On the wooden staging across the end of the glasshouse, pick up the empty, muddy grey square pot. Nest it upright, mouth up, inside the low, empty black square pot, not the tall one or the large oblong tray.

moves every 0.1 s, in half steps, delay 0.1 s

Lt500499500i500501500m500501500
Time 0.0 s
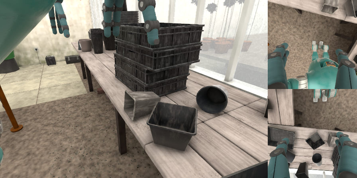C526 R498507329500600500443500582126t500425646i512574647m488574647e495483262 L436510393501600500557499418126t500575645i512426647m488426647e375481426

L506508501t500491500i500509500m500509500
L514522503t500488500i500512500m500512500
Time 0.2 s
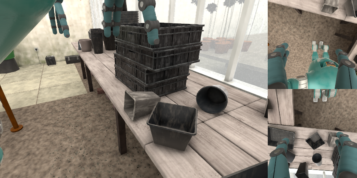C526 R498507329500600500443500582126t500425646i512574647m488574647e495483262 L437510393501600500557499418126t500574646i512427647m488427647e375481426

L527542509500500498500t500489500i500511500m500511500
L536558511503502497500t500491500i500511500m500511500
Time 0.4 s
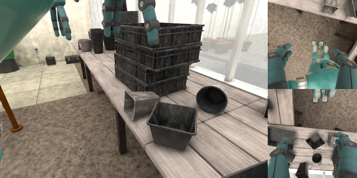C526 R498507329500600500443500582126t500425646i512574647m488574647e495483262 L439513393501600500557499418112t500566646i512436647m488436647e376482427

L544572513504504491500t500493500i500511500m500511500
L552582515508506485500t500494500i500511500m500511500e511524513
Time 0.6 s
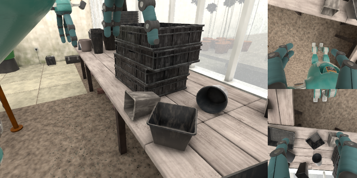C526 R498507329500600500443500582126t500425646i512574647m488574647e495483262 L443520394503600501556499417102t500561646i512441647m488441647e378484428

L554588515509508482500t500494500i500511500m500511500e509526514
L556590516511508478500t500494500i500511500m500511500e509528514
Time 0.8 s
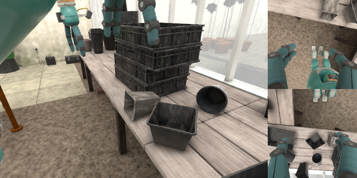C526 R498507329500600500443500582126t500425646i512574647m488574647e495483262 L449530396509600504554499416091t500557646i512448647m488448647e379487429

L556590516512508476500t500493500i500511500m500511500e508532516
L554590515512510474500t500492500i500511500m500511500e511532515
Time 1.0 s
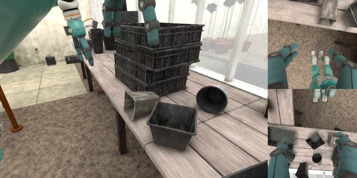C526 R498507329500600500443500582126t500425646i512574647m488574647e495483262 L454537398515599507552498415084t500554646i512453647m488453647e381490431

L553590517513512472500t500491500i500512500m500512500
L555590518515512471500t500491500i500505500m500505500
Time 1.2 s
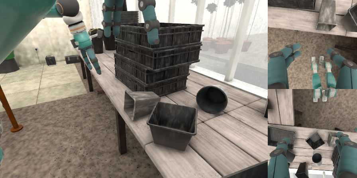C526 R498507329500600500442500582126t500425646i512574647m488574647e495483262 L462549400526596512548497412071t500549646i512461647m488461647e382494433

L555588518516510469500t500491500i500505500m500505500
L552586517516512469500t500491500i500503500m500503500
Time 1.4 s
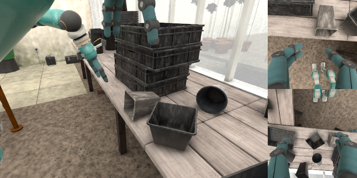C526 R498507329500600500443500582126t500425646i512574647m488574647e495483262 L468559402537592516544498410061t500543646i512465647m488465647e384498434

L546578515513512472500t500500499i500502499m500502499e514536510
L542568514509508480500t500496499i500506499m500506499e521536505
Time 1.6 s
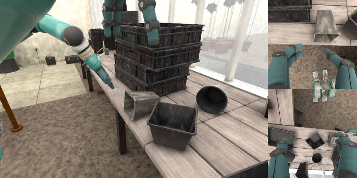C526 R498507329500600500443500582126t500425646i512574647m488574647e495483262 L473568404547586518539498408054t500538646i512467647m488467647e385503436

L534552512507504487500t500496500i500501500m500501500e524532502
L526538510t500495500
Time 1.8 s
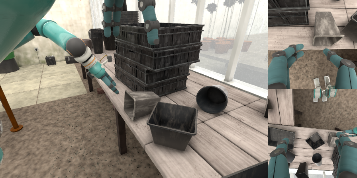C526 R498507329500600500443500582126t500425646i512574647m488574647e495483262 L478575405553582520537499407052t500538645i512469646m488469646e388506437

L515522506t500499500i500499500m500499500
L506510501t500495499i500504499m500504499
